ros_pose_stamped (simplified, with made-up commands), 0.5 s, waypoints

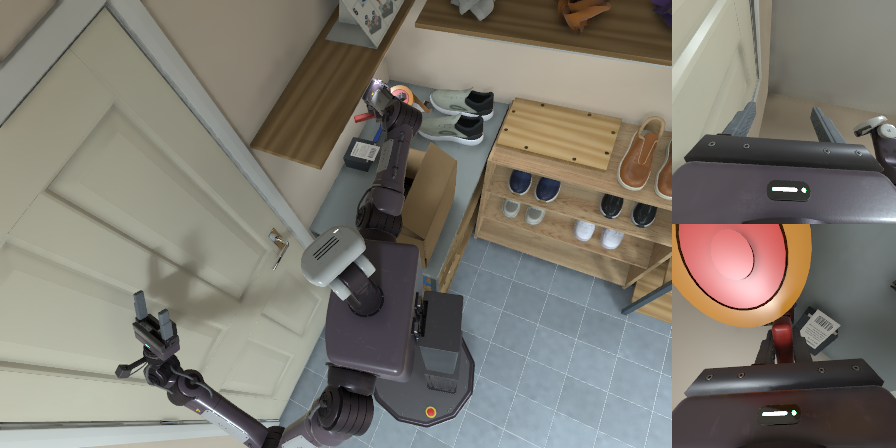R 225 -858 1082, 19 -33 -93, -34 86 -37, 22. L 509 102 1609, -17 -60 78, -94 35 6, 80. Base. Camera -129 197 2394, 29 -37 -88, -95 -20 -23
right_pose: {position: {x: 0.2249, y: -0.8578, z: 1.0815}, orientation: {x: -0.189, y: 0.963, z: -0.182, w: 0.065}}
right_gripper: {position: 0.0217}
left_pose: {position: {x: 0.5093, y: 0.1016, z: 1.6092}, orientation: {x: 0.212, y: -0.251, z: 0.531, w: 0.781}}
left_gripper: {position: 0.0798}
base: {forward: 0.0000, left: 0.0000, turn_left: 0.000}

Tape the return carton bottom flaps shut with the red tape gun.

right_pose: {position: {x: 0.2218, y: -0.8637, z: 1.0855}, orientation: {x: -0.181, y: 0.964, z: -0.188, w: 0.059}}
right_gripper: {position: 0.0004}
left_pose: {position: {x: 0.5093, y: 0.1021, z: 1.6091}, orientation: {x: 0.211, y: -0.251, z: 0.531, w: 0.781}}
base: {forward: 0.0000, left: 0.0001, turn_left: 0.000}
